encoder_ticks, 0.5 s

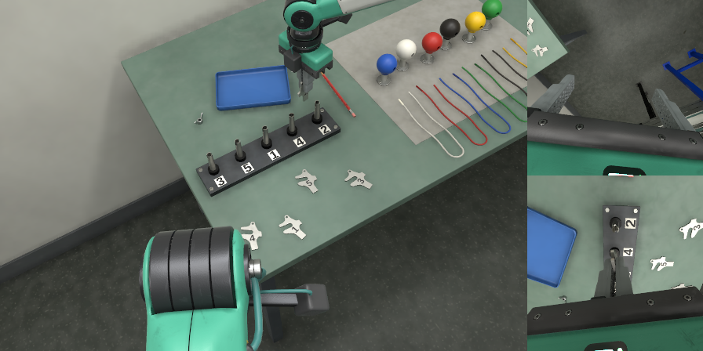R joints -45 116 21 83 112 -68 -49, 556 -615 158, -1 -1 -100, -79 61 0, 4. L joints 111 16 -89 90 -70 96 -105, 550 -15 369, 0 0 -100, 0 100 0, 110. Torso joints 633. Camera 446 106 937, 17 -52 -84, -98 -20 -7
1537,3362,2288,2992,3323,1280,1487,4,3309,2225,1032,3069,1252,3143,857,110,633

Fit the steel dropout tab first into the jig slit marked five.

1402,3522,2390,2891,3417,1287,1468,0,3310,2225,1032,3069,1252,3143,859,110,633
